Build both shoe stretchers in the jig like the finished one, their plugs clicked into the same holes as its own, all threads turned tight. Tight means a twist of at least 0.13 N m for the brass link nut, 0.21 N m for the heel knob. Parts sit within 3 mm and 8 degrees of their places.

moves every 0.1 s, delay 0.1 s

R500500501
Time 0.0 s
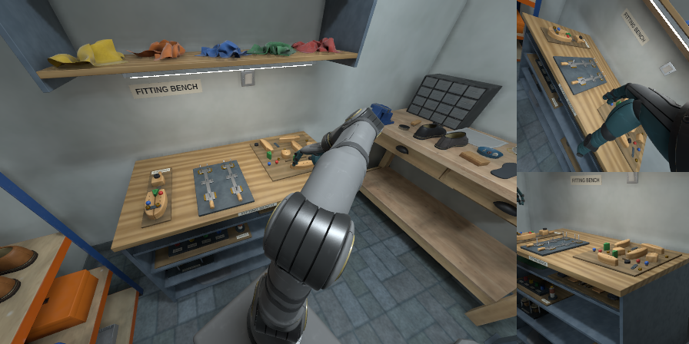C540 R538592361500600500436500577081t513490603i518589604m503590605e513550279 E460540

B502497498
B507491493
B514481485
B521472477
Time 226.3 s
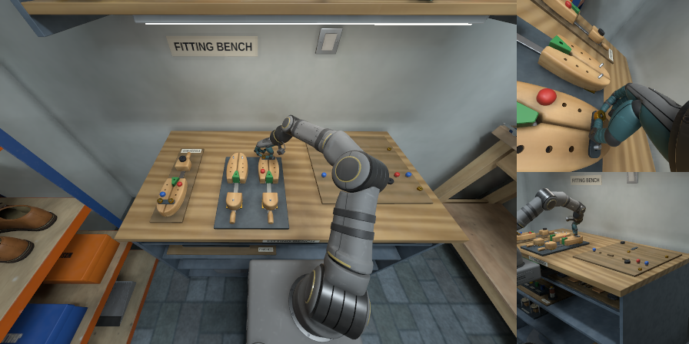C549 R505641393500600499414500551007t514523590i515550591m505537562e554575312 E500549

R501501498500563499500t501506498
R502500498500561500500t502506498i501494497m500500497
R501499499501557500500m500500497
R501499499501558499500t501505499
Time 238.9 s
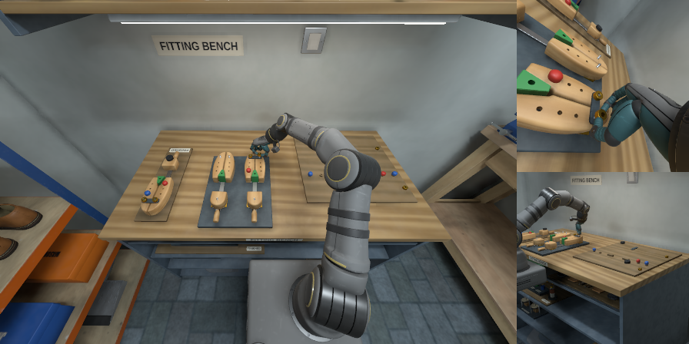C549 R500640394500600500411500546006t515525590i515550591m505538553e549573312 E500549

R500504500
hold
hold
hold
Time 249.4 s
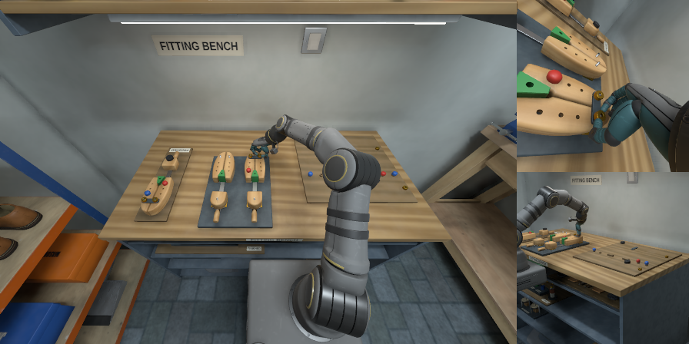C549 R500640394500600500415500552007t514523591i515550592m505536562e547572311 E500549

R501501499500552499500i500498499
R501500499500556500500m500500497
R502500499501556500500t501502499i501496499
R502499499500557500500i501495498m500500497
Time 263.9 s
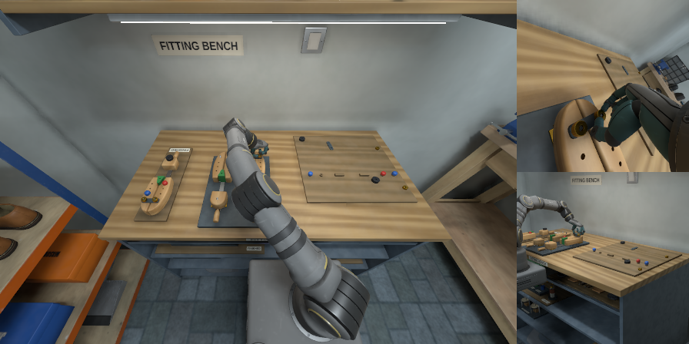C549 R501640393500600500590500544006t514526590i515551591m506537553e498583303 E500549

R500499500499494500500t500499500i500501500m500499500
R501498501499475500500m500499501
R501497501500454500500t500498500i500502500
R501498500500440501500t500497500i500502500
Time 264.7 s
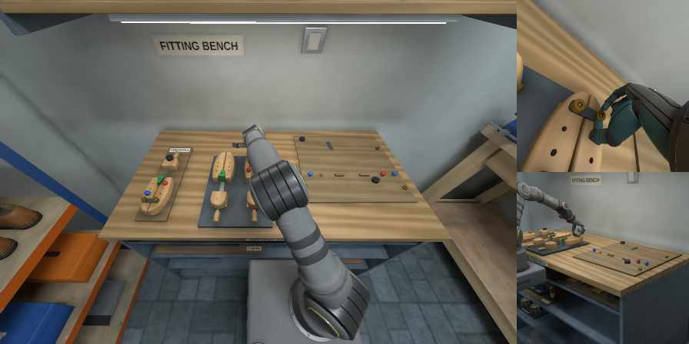C549 R501640393500600499523501597011t514522590i515555591m506537554e511564296 E500549

R500497502501443501500m500500505
R500496503500442502500m500500504
R500497503500439502500
R501498502500445503500
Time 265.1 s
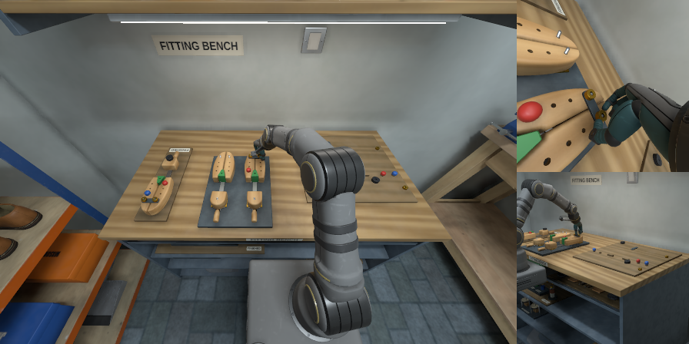C549 R500640393502600499452502588011t514522590i514556591m506536560e533562303 E500549

R502500502500459503500
R502502501500476502500
hold
hold
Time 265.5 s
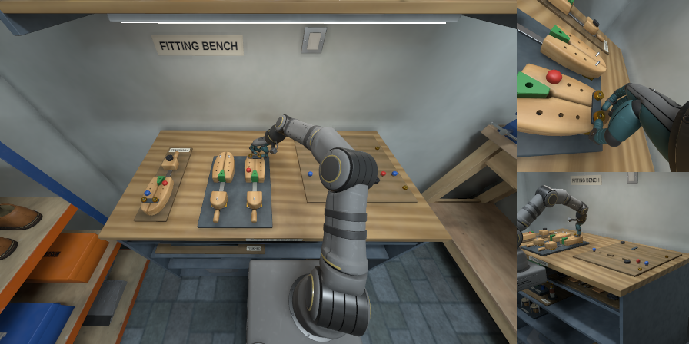C549 R500640394501600500413500549011t514522590i514556591m506536562e545571311 E500549

hold
Rt501503500i500497500
Rt501505500i501495500
R500500499499501500500
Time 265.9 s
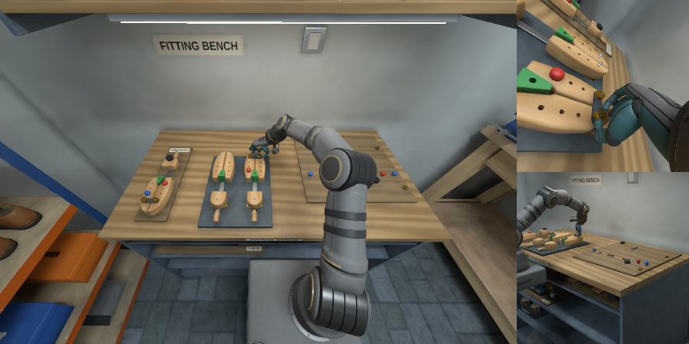C549 R500641394500600500412500547010t514523590i515555591m506536562e545572312 E500549

R500500499499502500500t500499500i500495500
R500500500500503500500t500499500i500499500
R500500500500507500500t500502498i500497498m500500499
R501500500500523500500t501505498i501497498m500500497
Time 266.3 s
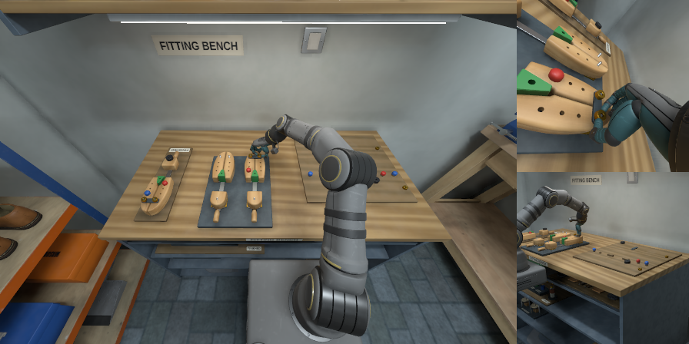C549 R500641394500600500413500549008t514523591i515551592m506536562e545571311 E500549

R501500500500541500500t501503499i500499499
R501500499500553500500t501503499i501498499m500500497
R501500499500556499500t501504499i501497499m500500497
R502499499500556500500i501496499
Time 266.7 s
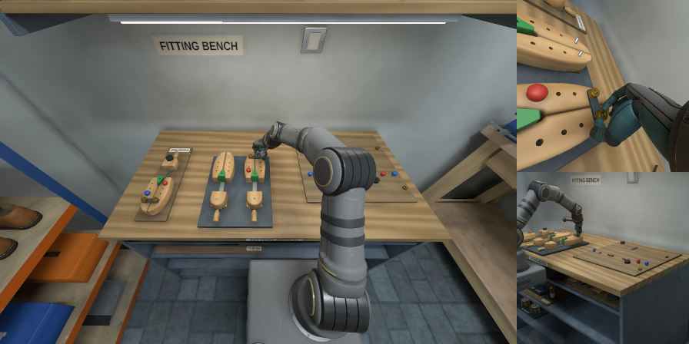C549 R500641393500600499447501585006t514525590i515551591m506537558e538564305 E500549

R502499500501557500500t500504499m500500497
R502498500501557499500t500505499i500494498
R501497500501557498500t501505498m500500498
R501497500501557498500m500501498
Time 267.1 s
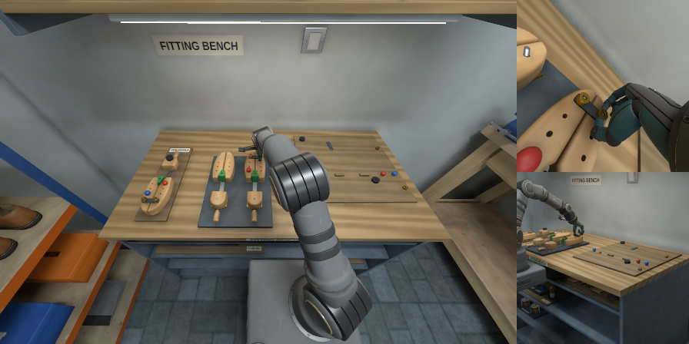C549 R501641393499600498515502599005t514526590i515551592m506537555e516562297 E500549

R501497500502557498500t501506498i501493497
R500497500501557498500
R500497499501554499500
R500498499500537499500
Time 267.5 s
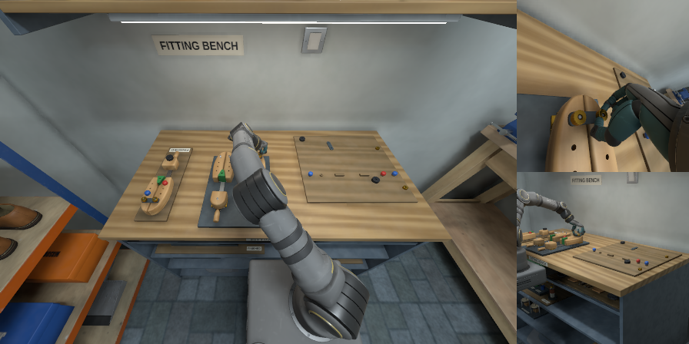C549 R501641393500600499576501565005t514526590i515550592m506538553e500574298 E500549

R501499499500518499500
Rm500500499
R501498499500501500500t502503499i501496497
Rt502504499i501495497
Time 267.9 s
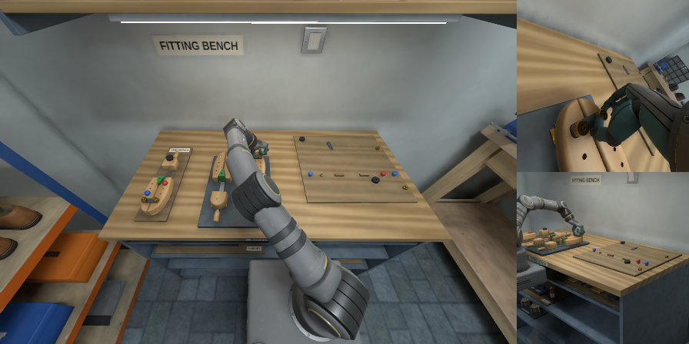C549 R501641393500600500590500544006t514526590i515551592m506538553e498583303 E500549

Rt501503499i501496498
R501497500500498500500t500501499i500498499
R501496500500493500500t499500500i500501500
R502495500500475500500t500499500
R502495501500455500500t500498500i500502500
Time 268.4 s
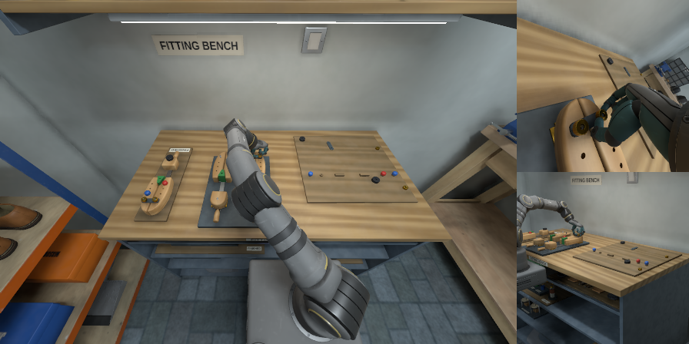C549 R501640393500600500587500549007t513525591i515552593m506538552e498582302 E500549

R502498500500441500500t500497500i500502500
R501500500499436500500t499496500i499504500
R500501500499437501500t499496500
R500500501500439501500t500499500i499503499m500499504
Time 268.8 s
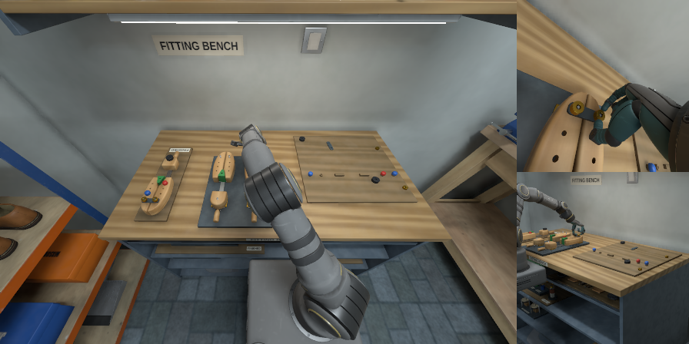C549 R501640393501600499533501595012t513521591i515555593m506538552e506567296 E500549

R500498502501441501500t501502500m500499505
R500497502501443501500t501502500i500501499m500500506
R500497502500442501500m500500505
R499497502499439502500m499500505
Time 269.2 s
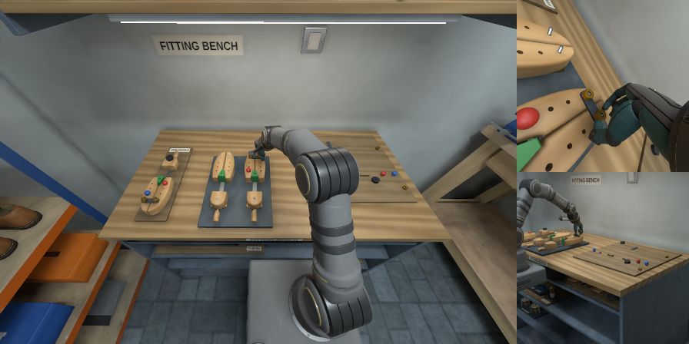C549 R501640393502600499460501592012t514522591i514557592m506537558e528561300 E500549

R500497502500445503500
R501500501500459503500
R501502500500476502500m500500501
R501502500
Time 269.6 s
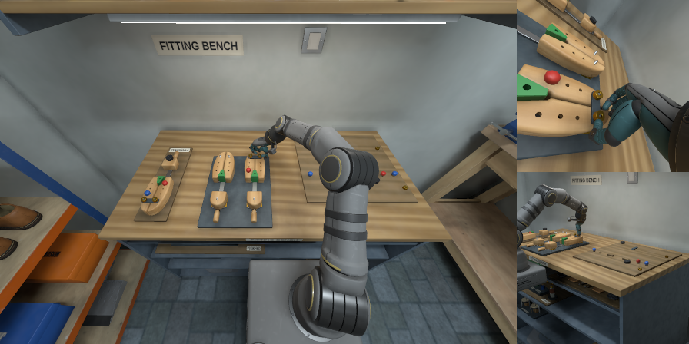C549 R500640393501600500414501551012t514522591i514557591m505536562e544569310 E500549

hold
hold
hold
Rt501502500i500497500
Rt501505500i501495500
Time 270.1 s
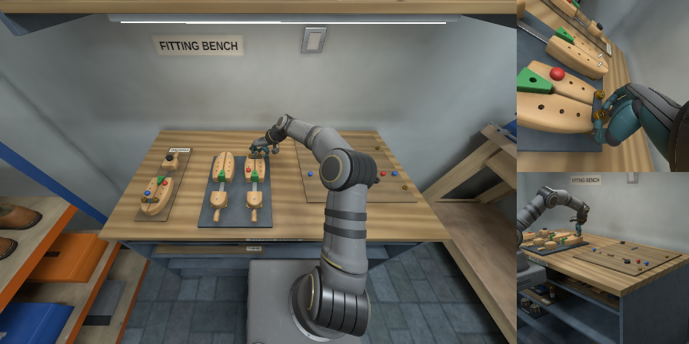C549 R500640394500600500412500547012t514522591i514557591m505536562e545572312 E500549

R500500500500501500500
R500500500500502500500t500499500i501495500
R500499500500503500500i500495500
R500499499500507500500t500500499i500499499
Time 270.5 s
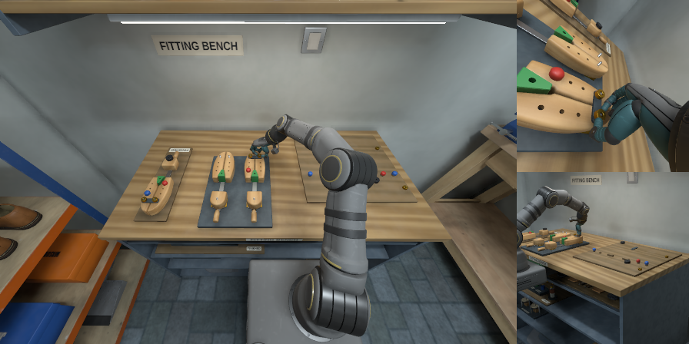C549 R500641394500600500412500548008t514524591i515552592m505536562e545571312 E500549

R501500499500523500500t500504498i500498498m500500498
R501500499500540500500m500500497
R501500499500552500500t501503499i500499499
R501500499500556500500i500498499m500500497
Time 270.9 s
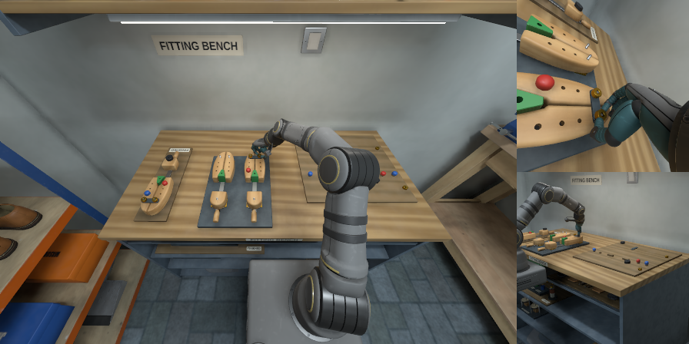C549 R500641393501600499433501574006t514525590i515551591m505536560e542566308 E500549

R502500500500557500500t501502499i500497499m500500497
R502499500500557500500t501503499
R502498500501557499500i501495498m500500497e428511479
R502497500501557499500t500504499
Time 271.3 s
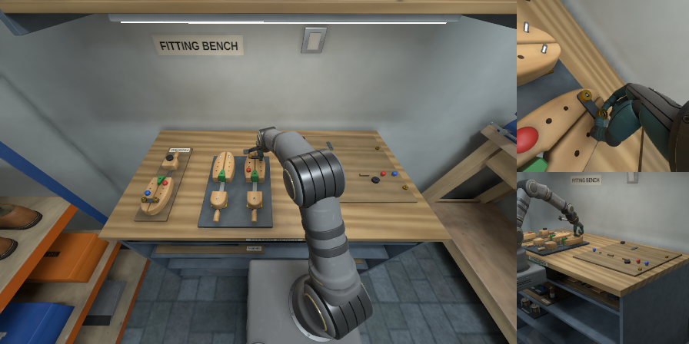C549 R501641393499600498497502600006t515526589i515552591m505536557e522561299 E500549

R501496500501557498500m500500498
R501497500501557498500t500505499i501494498m500500498
R500497499501557498500t501506498i501494498m500501498
R500498499501554499500i501494498
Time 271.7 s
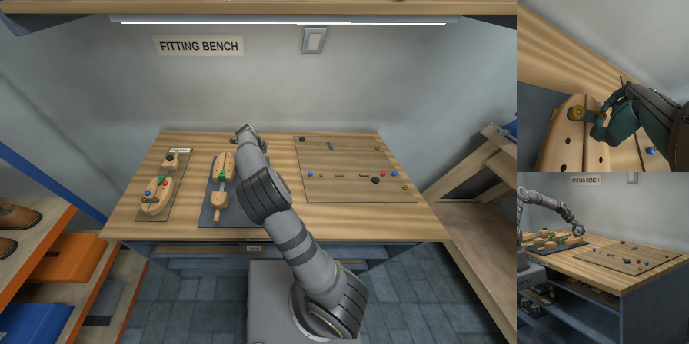C549 R501641393499600499564501577006t514525591i515551591m505537554e502571296 E500549

R500499498501537499500t501508497i501493497m500501499
R501499499500518499500
hold
Rt500505498i501495498
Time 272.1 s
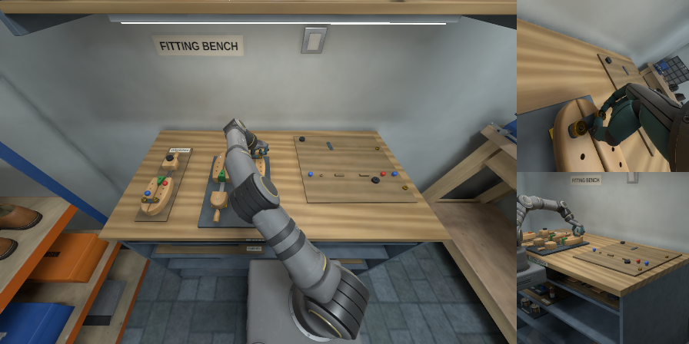C549 R501641393500600500589500545006t515526591i515551592m505538553e497583302 E500549

Rt500503499i501497499
Rm500500501
Ri500496498m500499502
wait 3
R501498500500499501500t500502499i500498499
R501497500500494501500t500501500i500499500
R501496501500479500500t500499500i500501500
